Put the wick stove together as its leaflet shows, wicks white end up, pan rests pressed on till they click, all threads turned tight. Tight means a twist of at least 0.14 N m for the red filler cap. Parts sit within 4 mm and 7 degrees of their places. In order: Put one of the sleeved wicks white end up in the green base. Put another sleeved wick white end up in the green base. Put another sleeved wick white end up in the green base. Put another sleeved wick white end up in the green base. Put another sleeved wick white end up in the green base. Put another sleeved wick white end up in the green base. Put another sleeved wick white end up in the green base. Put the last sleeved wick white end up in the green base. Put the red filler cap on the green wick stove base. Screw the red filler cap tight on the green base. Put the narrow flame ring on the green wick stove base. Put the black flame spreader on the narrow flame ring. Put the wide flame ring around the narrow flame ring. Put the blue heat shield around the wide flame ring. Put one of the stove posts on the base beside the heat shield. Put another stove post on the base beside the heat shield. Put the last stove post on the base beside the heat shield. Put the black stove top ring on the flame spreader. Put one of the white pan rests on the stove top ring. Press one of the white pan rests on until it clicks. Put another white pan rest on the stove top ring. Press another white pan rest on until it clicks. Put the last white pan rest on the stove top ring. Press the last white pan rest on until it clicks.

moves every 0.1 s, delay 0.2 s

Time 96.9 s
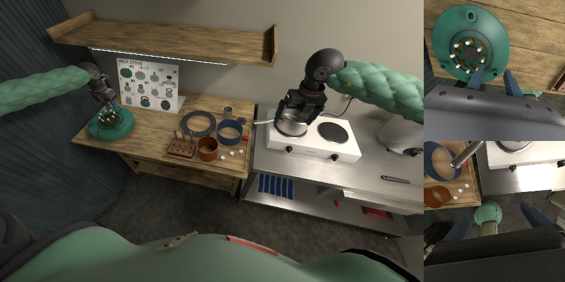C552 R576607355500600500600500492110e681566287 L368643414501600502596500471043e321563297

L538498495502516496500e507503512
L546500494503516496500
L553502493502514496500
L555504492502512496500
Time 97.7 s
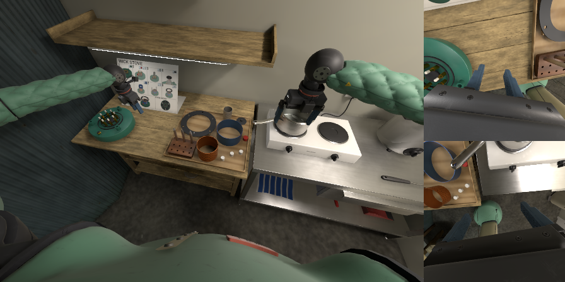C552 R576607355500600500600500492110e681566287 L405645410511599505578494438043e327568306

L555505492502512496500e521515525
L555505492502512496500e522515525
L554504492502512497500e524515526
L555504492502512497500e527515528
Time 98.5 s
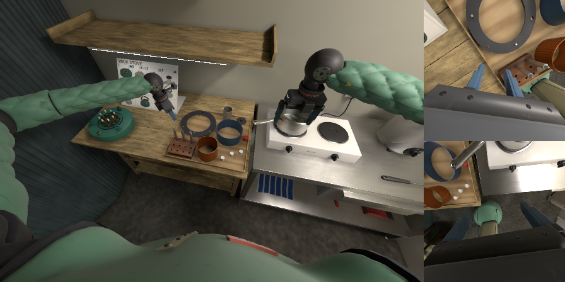C552 R575607355500600500600500492110e681566286 L455651404523597504548492412043e343578325

L555505492502512497500
L555505492502512497500e536513527
L554505492502512497500
L555504492502513496500
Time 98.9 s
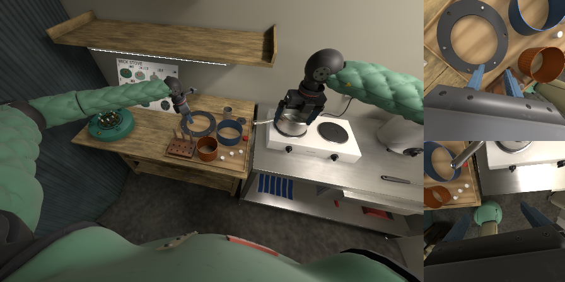C552 R575607354500600500600500492110e681566286 L475654402528596503533493406043e355584335

L553505492502512496500
L554505491502512497500
L554504491502512497500e543512522
L554504492502512496500e544511520
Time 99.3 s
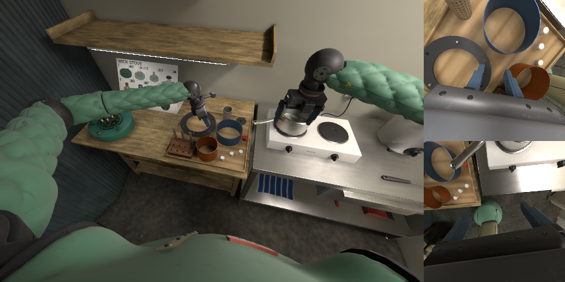C552 R575607354500600500600500492110e680566286 L499656399532595500515494401043e371590344

L553504492502512496500e545512518
L552505492502512497500e546513516
L551505492502512497500e547512515
L549504492502511497500e546511513
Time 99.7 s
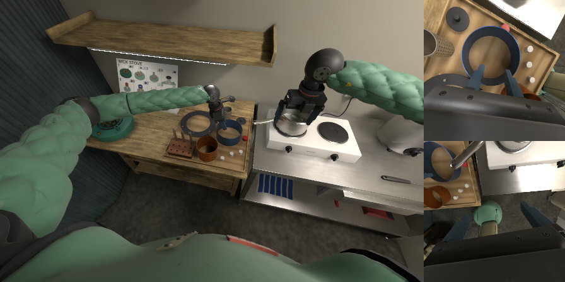C552 R575607354500600500600500492110e680566286 L522659396536593496497497400043e388594352

L543503493502510497500e541510510
L531501495501507497500
L519500496501504498500
L507499498
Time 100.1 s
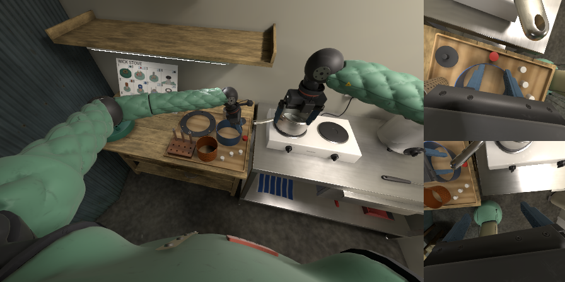C552 R575607354500600500600500492110e679566286 L542661393539592492480499402043e403597356

hold
hold
hold
hold
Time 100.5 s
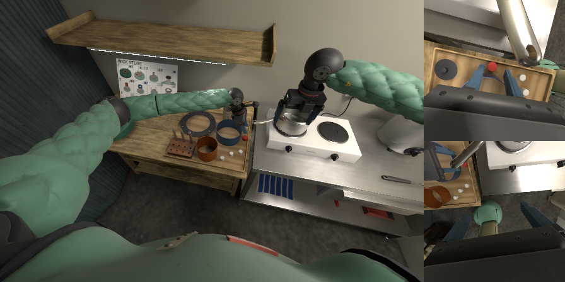C552 R575607354500600500600500492110e680566287 L546661393540591491478500402043e405597356

hold
L498499499
L497499499
hold
L498498499500501500500
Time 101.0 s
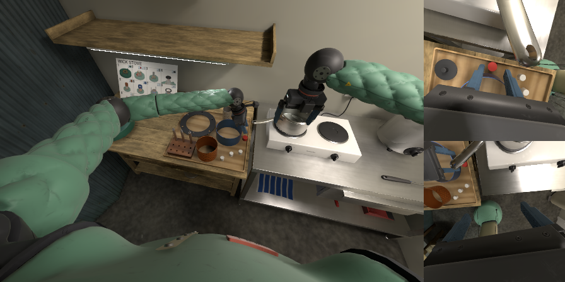C552 R575607354500600500600500492110e679566286 L545662393540591491479500402043e404597356

hold
hold
L501504499
L502510499500500501500
